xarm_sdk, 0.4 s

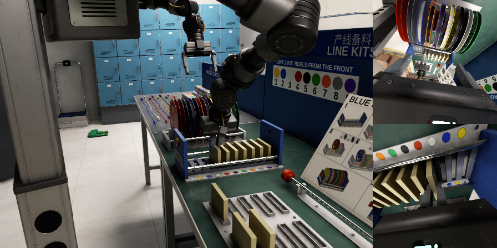R 405 -59 64, 8 33 -94, -97 24 0, 10. L 523 215 293, -12 -48 -87, 97 -24 0, 110. Base. Camera -99 -819 413, 45 85 -28, 88 -47 -3
right.set_servo_cartesian([405.3, -58.8, 63.6, 179.9, 20.0, -103.8])
right.set_gripper_position(78)
left.set_servo_cartesian([523.4, 215.2, 292.6, -180.0, 29.9, 76.2])
left.set_gripper_position(850)
base.move(0.0, 0.0, 0.0)

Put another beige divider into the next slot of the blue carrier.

right.set_servo_cartesian([405.1, -59.6, 54.3, 180.1, 20.0, -103.9])
right.set_gripper_position(1)
left.set_servo_cartesian([523.4, 215.7, 292.4, -180.0, 29.9, 76.2])
